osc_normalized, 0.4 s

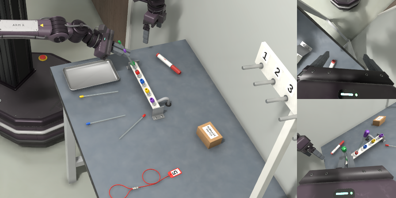R 609 -158 124, 78 43 -45, 37 -90 -21, 5. L 608 67 65, 0 0 -100, 0 100 0, 110. Camera 1220 -1392 1409, -25 62 -74, 88 46 9

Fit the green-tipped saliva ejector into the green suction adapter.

[0.004, -0.002, 0.040, 0.004, -0.010, -0.001, 1.00, 0.007, 0.011, -0.005, 0.001, 0.003, 0.002, -1.00]
